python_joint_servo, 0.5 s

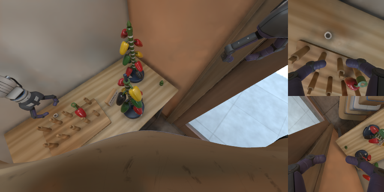R joints 159 44 -117 133 -73 41 84, 286 -279 1218, 15 1 -99, -4 100 0, 39, tips 0 -28 130, 0 27 131. L joints 93 71 -124 92 -59 4 -97, 303 501 881, -4 -6 -100, 89 -46 -1, 40, tips 0 28 130, 0 -28 131. Torso joints 588. Base. Camera 78 -2 1437, 45 -3 -89, -6 -100 0
right.servo_j([2.767, 0.765, -2.039, 2.330, -1.283, 0.715, 1.460])
right.gripper.move(0.039)
right.move_thumb(0.000, -0.028, 0.130)
right.move_index(0.000, 0.027, 0.131)
left.servo_j([1.619, 1.231, -2.158, 1.598, -1.034, 0.066, -1.685])
left.gripper.move(0.040)
left.move_thumb(0.000, 0.028, 0.130)
left.move_index(0.000, -0.028, 0.131)
torso.move(0.588)
base.move(0.000, 0.000, 0.000)

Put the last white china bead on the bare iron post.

right.move_index(0.000, 0.028, 0.131)
left.servo_j([1.399, 1.161, -2.200, 1.297, -0.780, 0.126, -1.872])
left.gripper.move(0.039)
